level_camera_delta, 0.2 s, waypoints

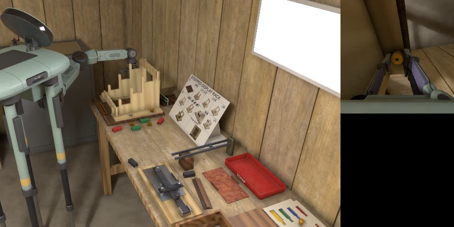R -219 990 2162, 8 99 -10, -21 12 97, 29. Base. Camera 1051, 2 48 88, 100 -4 0

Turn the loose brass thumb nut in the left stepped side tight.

R500500500507584491495 B500500500
